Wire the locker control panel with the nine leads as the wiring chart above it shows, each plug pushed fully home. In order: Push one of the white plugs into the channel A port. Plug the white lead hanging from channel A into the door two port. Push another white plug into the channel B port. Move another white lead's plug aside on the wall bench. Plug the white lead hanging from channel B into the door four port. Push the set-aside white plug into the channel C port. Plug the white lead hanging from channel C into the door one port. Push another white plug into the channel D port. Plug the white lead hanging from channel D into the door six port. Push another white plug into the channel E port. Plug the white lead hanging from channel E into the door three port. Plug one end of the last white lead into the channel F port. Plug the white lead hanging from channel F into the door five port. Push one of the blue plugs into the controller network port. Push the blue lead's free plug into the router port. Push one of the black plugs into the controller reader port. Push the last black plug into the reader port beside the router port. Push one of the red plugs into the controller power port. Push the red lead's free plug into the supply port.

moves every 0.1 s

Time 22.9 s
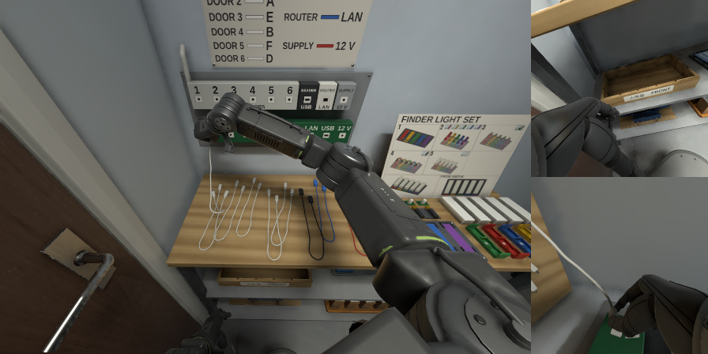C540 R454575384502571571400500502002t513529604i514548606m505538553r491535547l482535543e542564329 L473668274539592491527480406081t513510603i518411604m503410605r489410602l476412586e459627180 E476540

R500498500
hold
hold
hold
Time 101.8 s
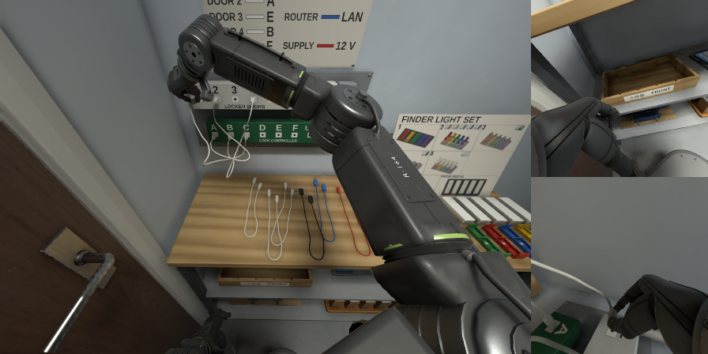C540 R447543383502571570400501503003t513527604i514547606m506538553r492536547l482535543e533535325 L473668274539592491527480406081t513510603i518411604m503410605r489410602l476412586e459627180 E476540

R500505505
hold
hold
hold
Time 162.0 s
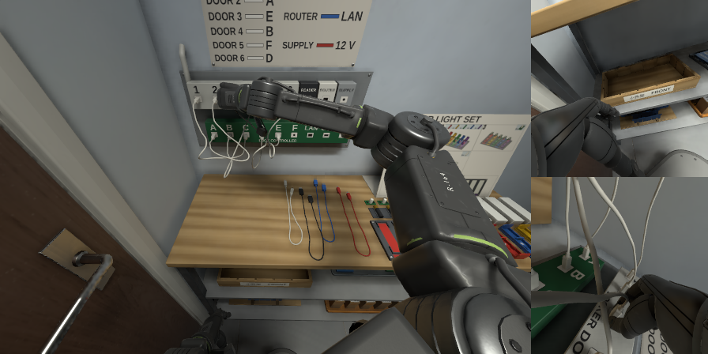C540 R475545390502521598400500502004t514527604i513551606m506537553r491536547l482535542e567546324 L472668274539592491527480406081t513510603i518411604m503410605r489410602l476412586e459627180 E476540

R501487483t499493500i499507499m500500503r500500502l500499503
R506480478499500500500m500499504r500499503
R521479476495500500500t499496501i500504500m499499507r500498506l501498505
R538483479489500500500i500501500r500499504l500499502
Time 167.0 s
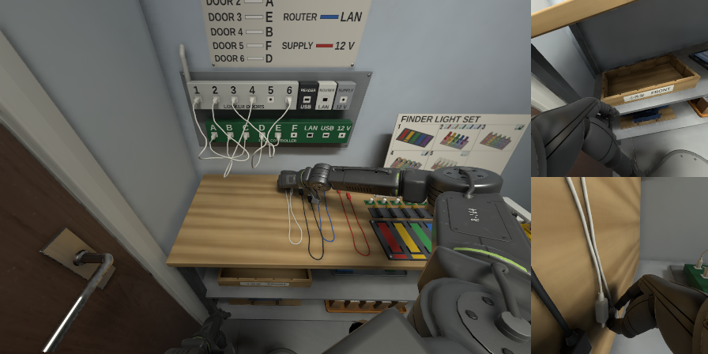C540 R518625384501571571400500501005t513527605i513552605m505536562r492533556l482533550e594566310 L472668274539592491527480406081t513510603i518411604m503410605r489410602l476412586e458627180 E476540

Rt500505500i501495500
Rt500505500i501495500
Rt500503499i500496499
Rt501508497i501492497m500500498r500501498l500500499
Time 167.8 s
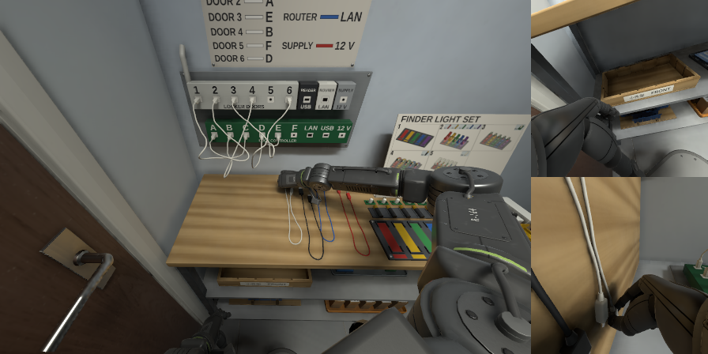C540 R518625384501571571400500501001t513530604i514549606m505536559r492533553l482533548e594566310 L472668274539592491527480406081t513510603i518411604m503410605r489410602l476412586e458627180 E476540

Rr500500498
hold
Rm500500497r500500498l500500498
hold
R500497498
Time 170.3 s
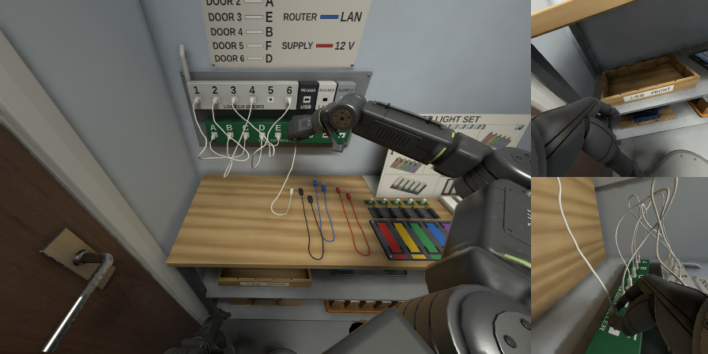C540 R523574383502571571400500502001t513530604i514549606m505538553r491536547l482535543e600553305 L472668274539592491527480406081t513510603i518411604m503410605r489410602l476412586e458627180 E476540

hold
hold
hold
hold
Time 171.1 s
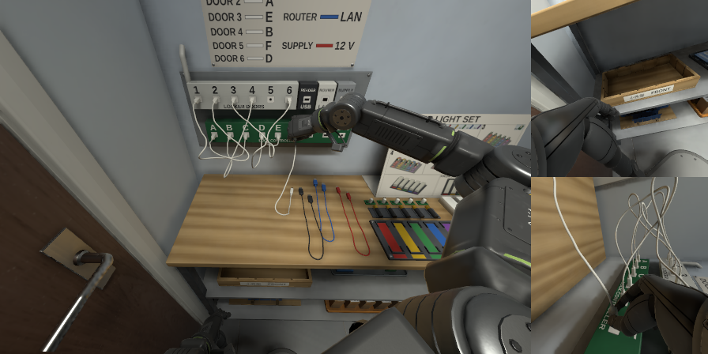C540 R523574384502571571400500502001t513530604i514549606m505538553r491536547l482535543e600552305 L472668274539592491527480406081t513510603i518411604m503410605r489410602l476412586e458627180 E476540

R499500507502500500500
R500500505508500500500
R500501503516500499500
R500501500522500499500
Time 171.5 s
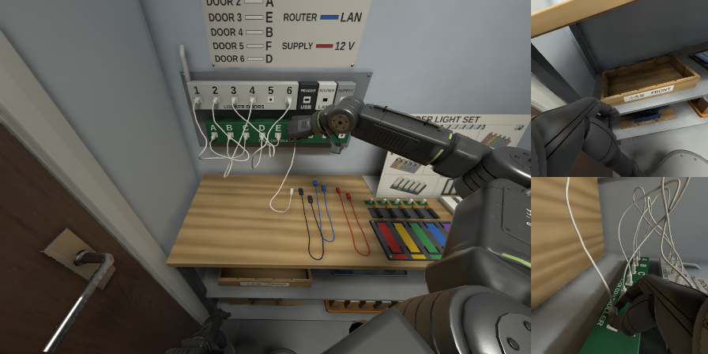C540 R523575386502563577400500502001t514530604i514549606m505538553r491536547l482535543e600553305 L472668274539592491527480406081t513510603i518411604m503410605r489410602l476412586e458627181 E476540

R500502499525500499500
R500502499526500500500
R499502499526500500500
R499502499526499500500
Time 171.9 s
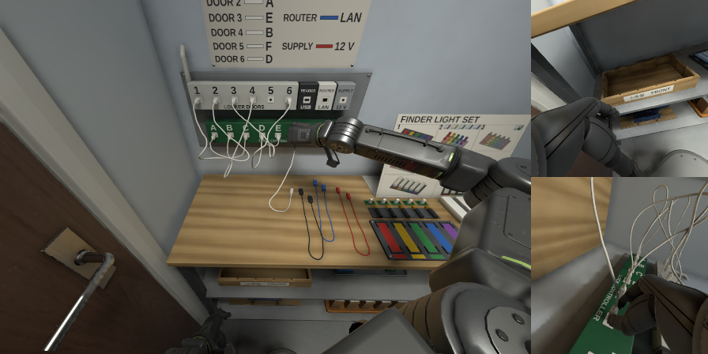C540 R523575387503539592400500503001t515530604i514549606m505538553r491536547l482535543e603556301 L472668274539592491527480406081t513510603i518411604m503410605r489410602l476412586e458627181 E476540

R499502498525499500500
R499502498518499499500
hold
hold
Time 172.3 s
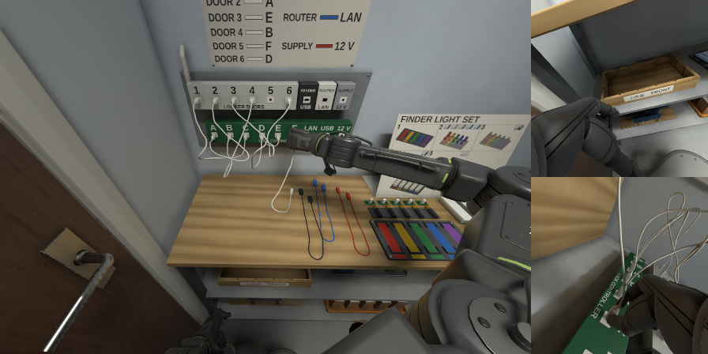C540 R523575386502522598400500502001t515530604i514549606m505538553r491536547l482535543e605558299 L472668274539592491527480406081t513510603i518411604m503410605r489410602l476412586e458627181 E476540

R499499499502500500500t499510497i501488496r500501500
hold
hold
hold
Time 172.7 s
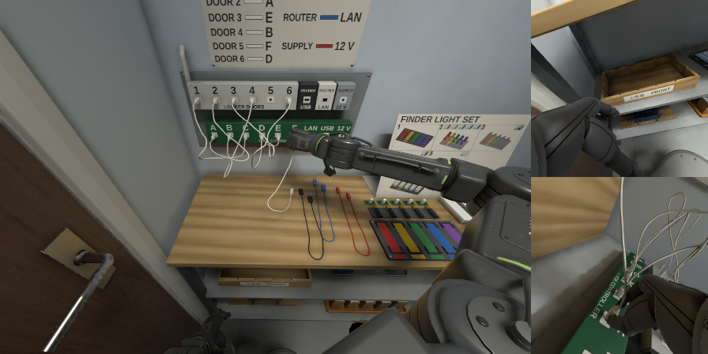C540 R523575386502521598400500502001t515529604i513549606m505538553r491536547l482535543e605559299 L472668274539592491527480406081t513510603i518411604m503410605r489410602l476412586e458627181 E476540

hold
hold
R501499500t500518493i504481491m500500501r500500501l500500501
R501500501t501528487i506472485
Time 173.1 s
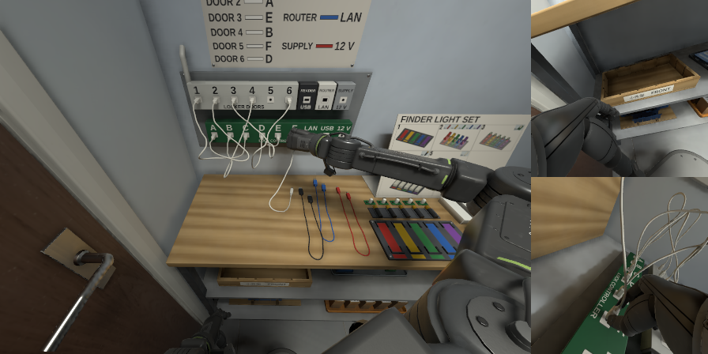C540 R523575386502521598400500502001t515530604i513548605m506537553r491536548l482535543e605559299 L472668274539592491527480406081t513510603i518411604m503410605r489410602l476412586e458627181 E476540

R502500502t502531485i507470482
R501500504t502531484r500500499
R502501506m500500499
R502502509i507470482l500500499
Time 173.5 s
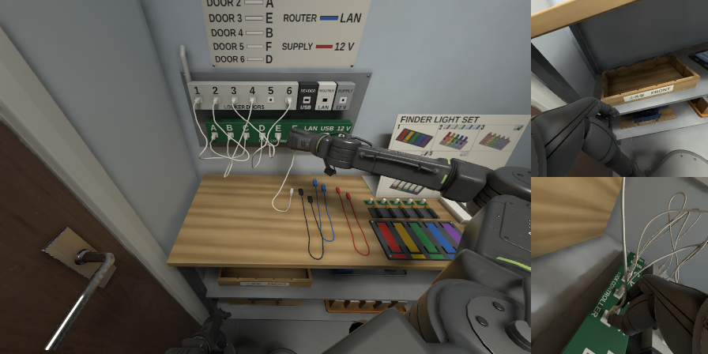C540 R524575387502521598400500502000t515531604i513549605m506537553r491536547l481535543e605559300 L472668274539592492527480406081t513510603i518411604m503410605r489410602l476412586e459627181 E476540

R502503511
R502503512
R502503512
R502504513t501529485
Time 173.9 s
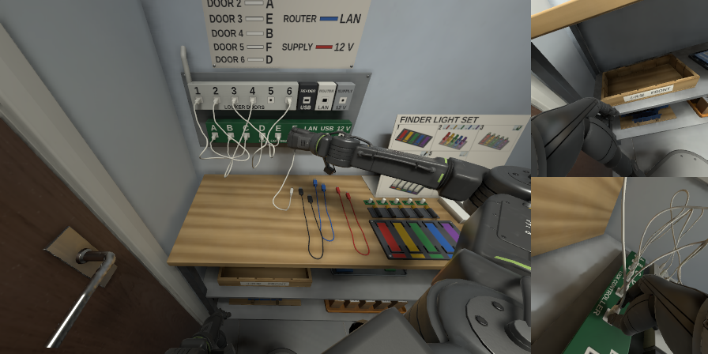C540 R524575390501520598400500502000t515531604i513549605m506537553r491536547l481535543e604559301 L472668275539592492527480406081t513510603i518411604m503410605r489410602l476412586e459628182 E476540

R501503510
R501502511t502530484i506470483
hold
hold
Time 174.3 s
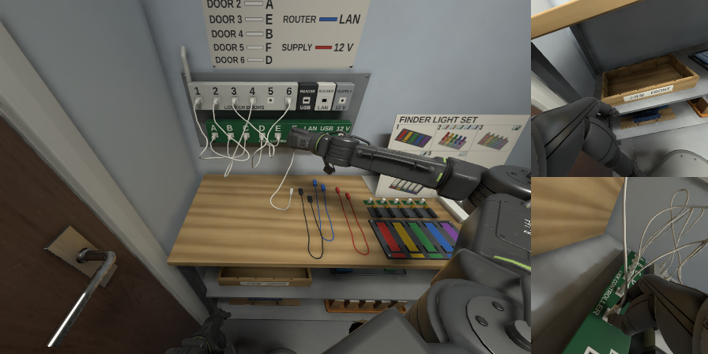C540 R524575390501520598400500501000t515531604i514549605m506537553r491536547l481535542e604559302 L472668275539592492527480406081t513510603i518411604m503410605r489410602l476412586e459628182 E476540

R501503510
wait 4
R501502508t501523489i504476488
R500501505t500508497i501491497
R500501503t500499500i500501500
R500500500t500499500i500501500
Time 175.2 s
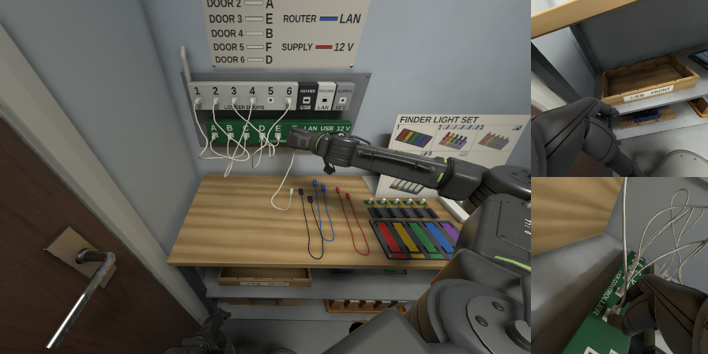C540 R524575390502520598400500502001t515530604i513550606m506537553r491536547l481535542e604559301 L472668275539592492527480406081t513510603i518411604m503410605r489410602l476412586e459627181 E476540

R499500498t500498500i500501500
R499497494t500498500i500501500
R500488485t500494500i500505500m500500501r500499501l500500501
R505480476t499494500i499506499m500500502r500500503
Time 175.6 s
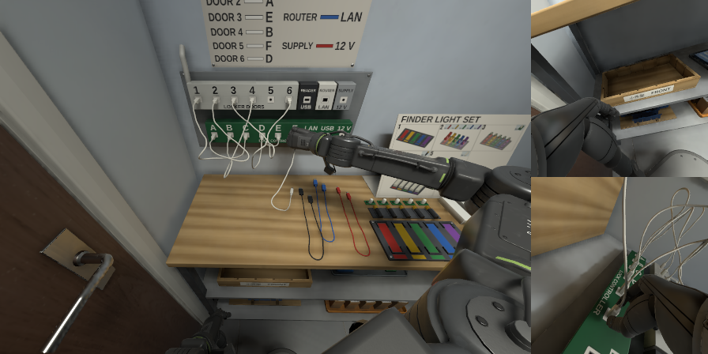C540 R524574388502521598400500502006t515527604i513553606m506537553r491536547l481535543e604559299 L472668274539592491527480406081t513510603i518411604m503410605r489410602l476412586e458627180 E476540

R521480469i499504499m500499506r500499503l500499503
R538486466t498498500m500500505r500498504l501498505
R550497466m500500505r500498505
R553507468499500500500r500500503l501500502e529498441
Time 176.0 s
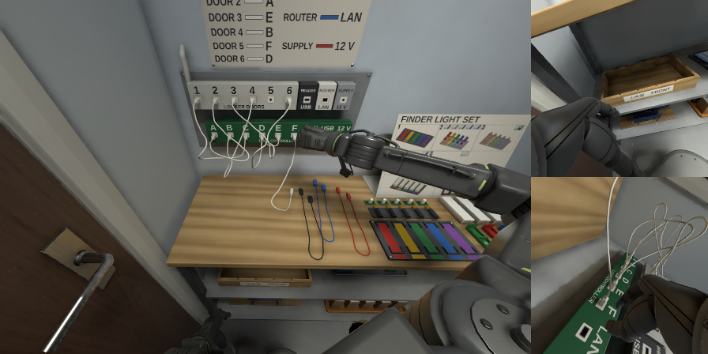C540 R533570378502521598400500502012t513522604i513557605m506537558r491534552l482533547e612557287 L472668274539592491527480406081t513510603i518411604m503410605r489410602l476412586e458627181 E476540

R543521475493502501500r500501503l500500501e520499455
R528533482487505502500m500500502r500500502l500500501
R514546490481506502500l500499502
R505556494478507502500l501500501
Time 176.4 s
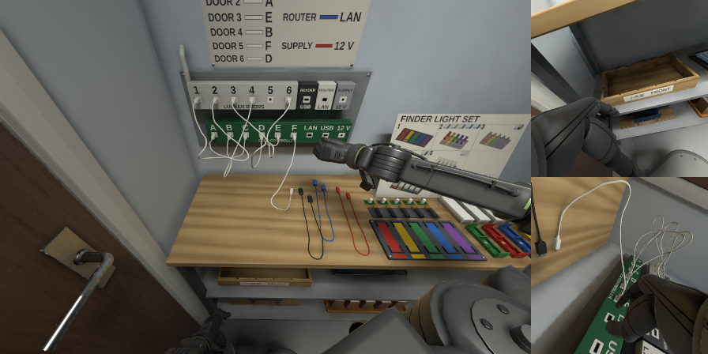C540 R545579371505531595400499506012t513522604i513557605m506537561r492534555l482533549e617556276 L472668274539592491527480406081t513510603i518411604m503410605r489410602l476412586e458627181 E476540

R501562497477508502500m500500502l501500501
R499564497477508503500
R498563497476508503500
R495560498477508502500
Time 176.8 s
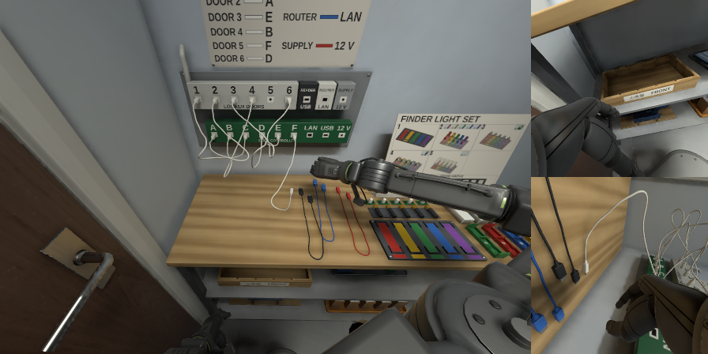C540 R545600370511554583401498515012t513522604i513557605m506537562r492534555l482533550e615557281 L472668274539592491527480406081t513510603i518411604m503410605r489410602l476412586e458627181 E476540

R485553499480507502500
R473545501485505501500
R458532502490503501500
R449520504
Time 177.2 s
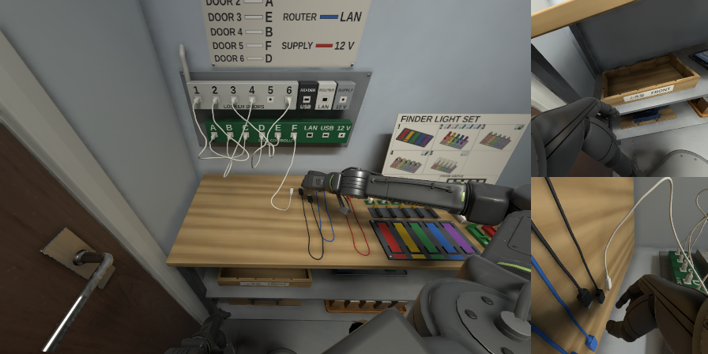C540 R539616370515570570402500521012t513522604i513557605m506537563r492534555l482533550e609560292 L472668274539592491527480406081t513510603i518411604m503410605r489410602l476412586e458627181 E476540

R451509503
R460504502e478506528
R474501501
R485500500501500500500
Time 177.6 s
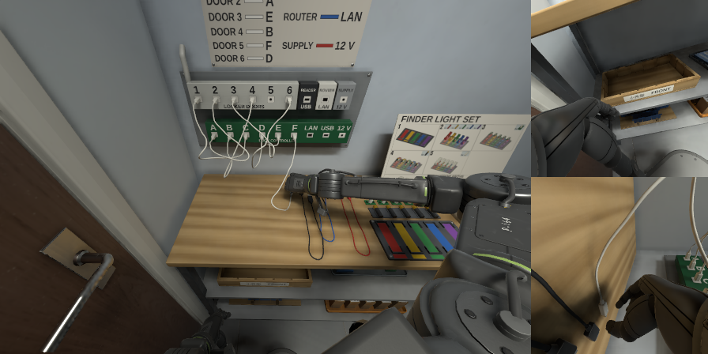C540 R525619372516571569402500522012t513522604i513557605m506537563r492534555l482533550e602563302 L472668274539592491527480406081t513510603i518411604m503410605r489410602l476412586e459627180 E476540

hold
R497499499
hold
hold
hold
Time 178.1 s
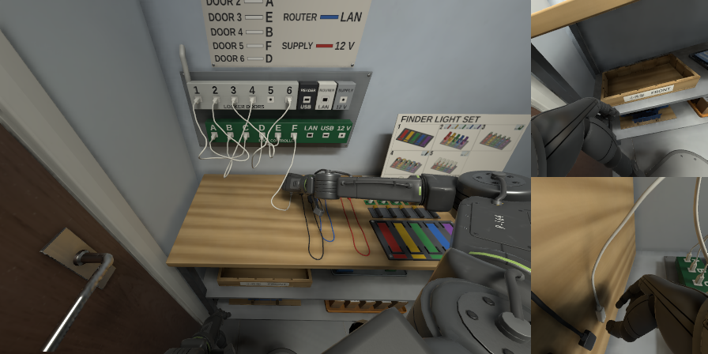C540 R523619372515571569402500522012t513522604i513557605m506537563r492534555l482533550e601563303 L472668274539592491527480406081t513510603i518411604m503410605r489410602l476412586e458627181 E476540

R499506500
R499513501
R500517502
R500515501
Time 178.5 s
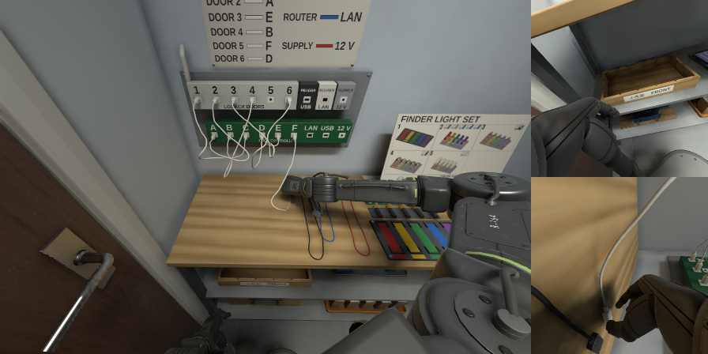C540 R523623373516571569402500522012t513522604i513557605m506537563r492534555l482533550e600564304 L472668274539592491527480406081t513510603i518411604m503410605r489410602l476412586e458627180 E476540

R500510500
hold
hold
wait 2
Rt500504500i500497500
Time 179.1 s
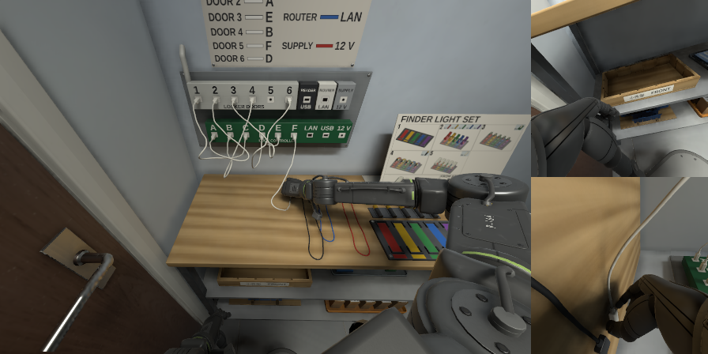C540 R523626373515571569402500522012t513522604i513557605m506537563r492534555l482533550e600566305 L472668274539592491527480406081t513510603i518411604m503410605r489410602l476412586e458627180 E476540

hold
Rt500504500
Rt500503500i500497500
Rt500503500i500497500
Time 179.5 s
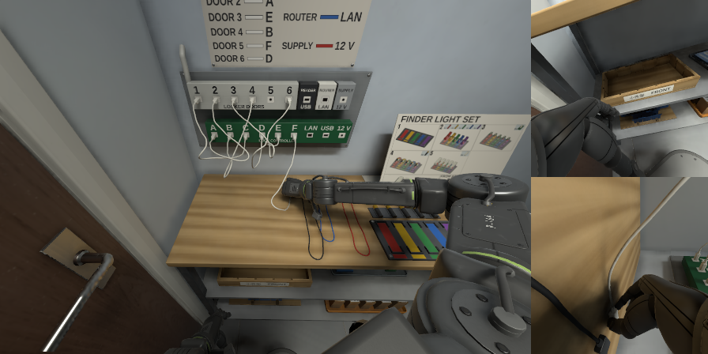C540 R523625373515571569402500522006t513527604i513554605m506537563r492534555l482533550e600566305 L472668274539592491527480406081t513510603i518411604m503410605r489410602l476412586e458627181 E476540

Rt500503500i500497500
Rt500504500i501497500
Ri501497500
Rt500499500i500501500
Rt500504499i500496499m500500499
Rt501509497i501492497m500500497r500500497l500500498
Rt501510497i501490497
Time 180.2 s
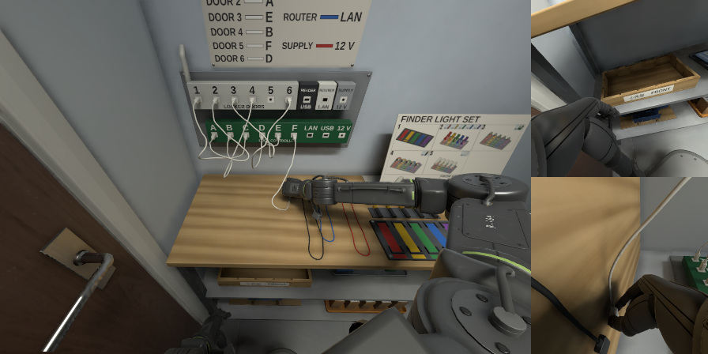C540 R524625373515571569402500522002t513530604i513551605m506537562r492534555l482533549e600566305 L472668274539592491527480406081t513510603i518411604m503410605r489410602l476412586e458627180 E476540

Rt501510497m500500497
Rm500500497r500500498l501500498
Rr500500498
Rm500500497r500500498l501501498
Rr500500498l500500498
hold
R499497498m500500498r500500498l500500498
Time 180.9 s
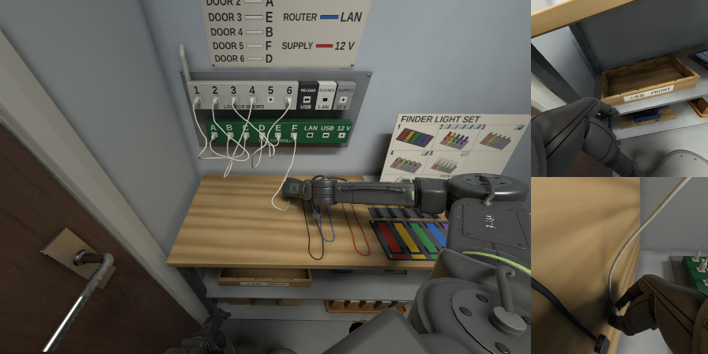C540 R523625373515571569402500522001t513530604i513550605m506537556r492534550l482533545e600566305 L472668274539592491527480406081t513510603i518411604m503410605r489410602l476412586e458627181 E476540

R501485497
R506473496
R522469500500494499500m500500498r500501499l500501499
R538471506499488499500
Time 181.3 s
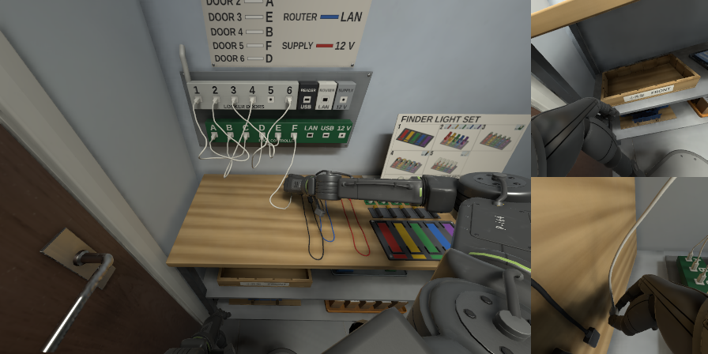C540 R526620372515571569402500521001t513530604i513550605m506537554r492534549l482534544e602563302 L472668274539592491527480406081t513510603i518411604m503410605r489410602l476412586e459627180 E476540

R547469511500484500500
R547463513500484501500
R535450510502488502500t500509497m500501499r500501499l500501500
R520440505
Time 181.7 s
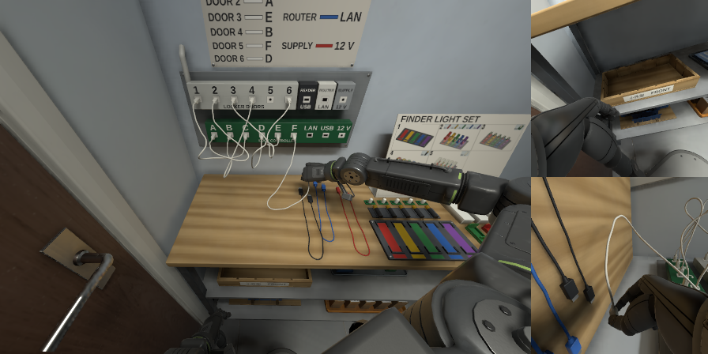C540 R540609376504571570400501504001t513530604i513550605m506537553r492535548l482535543e609559292 L472668274539592491527480406081t513510603i518411604m503410605r489410602l476412586e458627181 E476540

R508433501
R502431498
R500431497
R500431497
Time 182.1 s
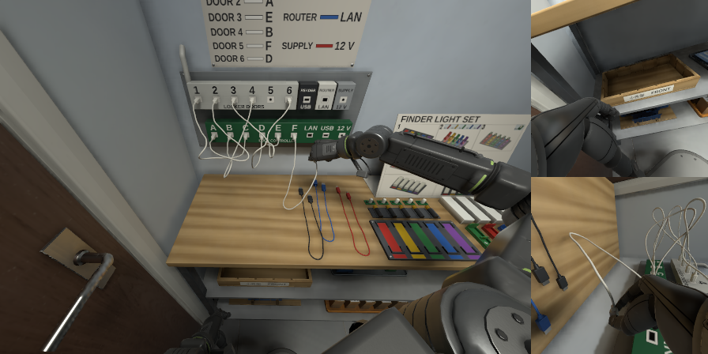C540 R542587376501570571400500502001t512531604i513551605m506538552r492535547l482535543e611557289 L472668274539592491527480406081t513510603i518411604m503410605r489410602l476412586e458627181 E476540

R500431497
R499431497
R499430497
R499430497
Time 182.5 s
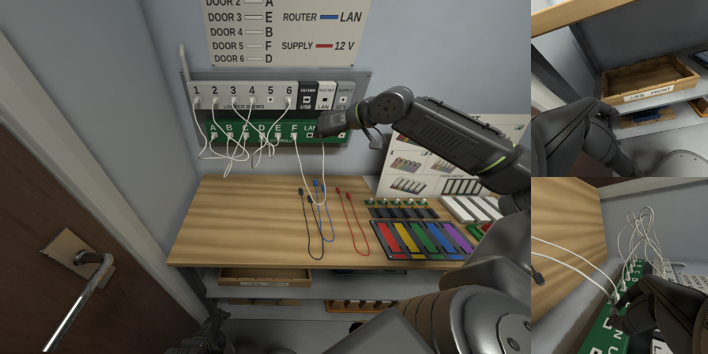C540 R542565376501570571400500502001t512531604i513551605m506538552r492535547l482535543e609554292 L472668274539592491527480406081t513510603i518411604m503410605r489410602l476412586e458627181 E476540

R498430497e486482517
R495432497
R482441497
R465454497
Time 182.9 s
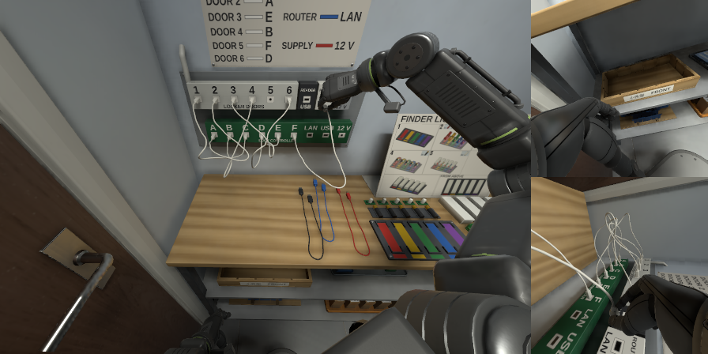C540 R540543375501571571400500501001t512531604i513551605m506538552r492535547l482535543e605548298 L472668274539592491527480406081t513510603i518411604m503410605r489410602l476412586e458627181 E476540

R449472498
R438487499
R433497500e468482526
R432502500e466483525
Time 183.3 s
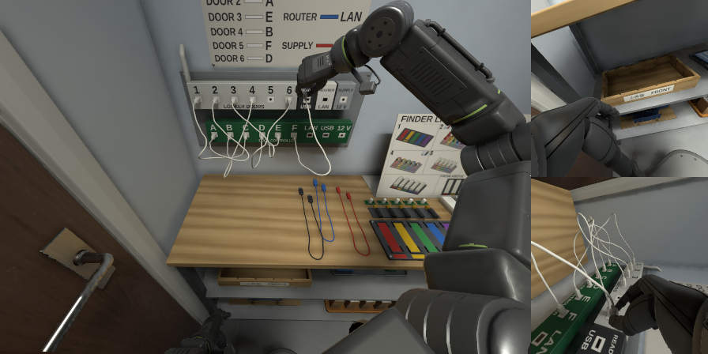C540 R523537375501571571400500502001t512531604i513551605m506538552r492535547l482535543e595542307 L472668274539592491527480406081t513510603i518411604m503410605r489410602l476412586e458627180 E476540

R438508506e465486524
R447514513
R463517518
R479518519
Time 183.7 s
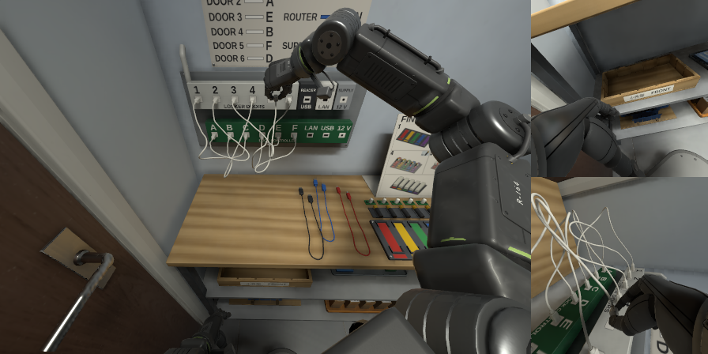C540 R505540379502571571400500502001t512531604i513551605m506538552r492535547l482535543e585538315 L472668274539592491527480406081t513510603i518411604m503410605r489410602l476412586e459627180 E476540

R491513515
R497509509
hold
hold
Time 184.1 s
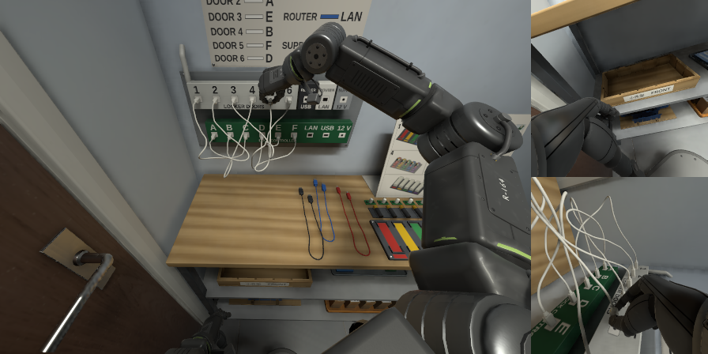C540 R503544383501571571400500502001t512531604i513551605m506538552r492535547l482535543e582539316 L472668274539592491527480406081t513510603i518411604m503410605r489410602l476412586e459627180 E476540

Rt502509497r499501499
R500499499
hold
hold
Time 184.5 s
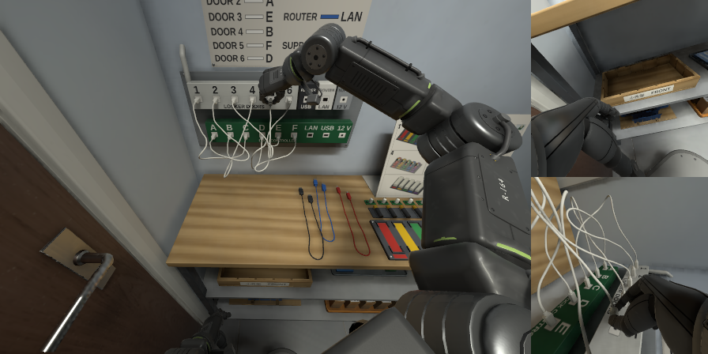C540 R503544383501570571400500502001t513531604i513551605m506538552r491536547l482535543e582539316 L472668274539592491527480406081t513510603i518411604m503410605r489410602l476412586e459627180 E476540

R500499501
R500499504
R500499506
R500499507501500500500
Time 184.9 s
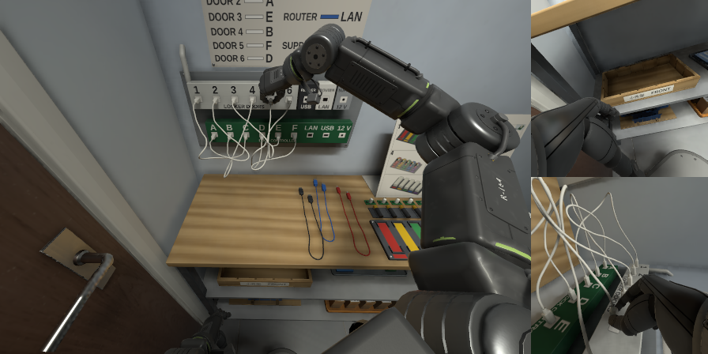C540 R503544385501570571400500502001t513531604i513551605m506538552r491536547l482535543e582539317 L472668274539592491527480406081t513510603i518411604m503410605r489410602l476412586e459627180 E476540

R499500505508500500500
R499501502516500500500
R500502500522500499500
R500502500525500500500
